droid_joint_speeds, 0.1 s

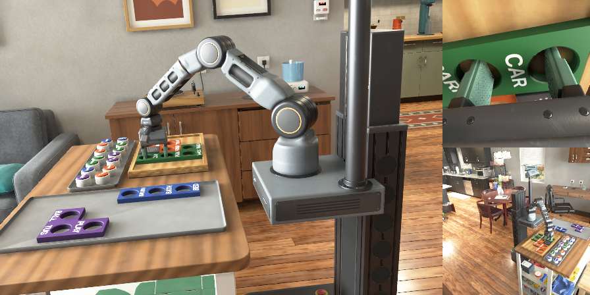R joints 33 46 83 0 52 57, 506 -293 830, -1 0 -100, 100 -1 -1, 63. Torso joints 440. Base. Camera 367 1187 1291, -7 -95 -29, -99 9 -7

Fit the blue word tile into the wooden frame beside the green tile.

[-0.01, -0.09, -0.01, 0.00, 0.10, 0.01, 0.33, 0.002, 0.000, 0.000, 0.00]
